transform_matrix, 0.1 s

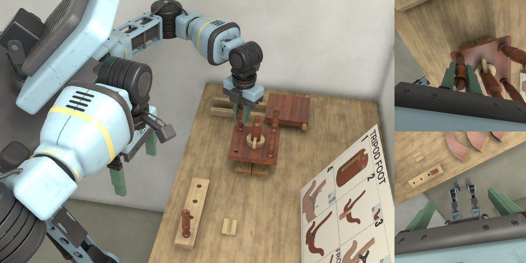R 363 -39 359, 0 0 -100, 0 -100 0, 110. L 407 478 127, -1 0 -100, 95 -30 -1, 20. Base. Camera 745 -603 1018, -31 70 -64, 91 40 0
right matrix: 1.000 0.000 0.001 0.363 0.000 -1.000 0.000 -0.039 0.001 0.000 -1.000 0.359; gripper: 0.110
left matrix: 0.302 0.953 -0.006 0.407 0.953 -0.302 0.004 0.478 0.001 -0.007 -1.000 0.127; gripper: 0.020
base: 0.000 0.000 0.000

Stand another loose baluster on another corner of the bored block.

right matrix: 1.000 -0.001 0.002 0.363 -0.001 -1.000 0.000 -0.039 0.002 0.000 -1.000 0.359
left matrix: 0.302 0.953 -0.006 0.407 0.953 -0.302 0.003 0.478 0.001 -0.007 -1.000 0.127; gripper: 0.046
